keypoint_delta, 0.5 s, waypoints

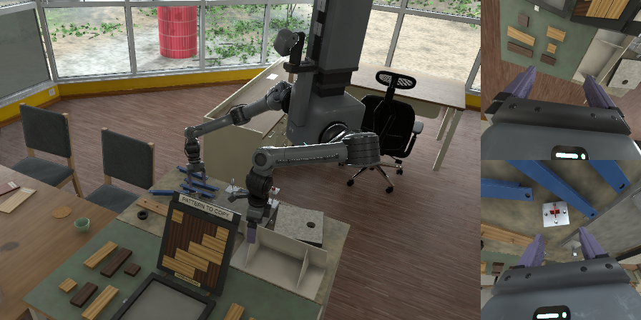R -168 1313 1723, 15 91 -39, 94 0 35, 67. L 101 940 991, 0 100 0, 28 0 96, 94. Base. Camera 1413, 3 55 83, 100 -5 0

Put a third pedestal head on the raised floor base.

R502501502500499500500499500 L501501501501500500501500500 B508504500
